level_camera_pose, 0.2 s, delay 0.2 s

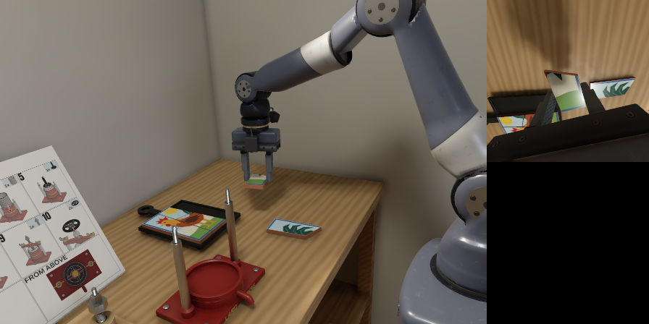R 8 371 873, -2 100 -4, 95 1 -32, 47. Base. Camera 476, -3 35 94, 100 8 0
R502593468498600496595501468047 B500500500

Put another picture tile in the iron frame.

R487592465497600493592506539037
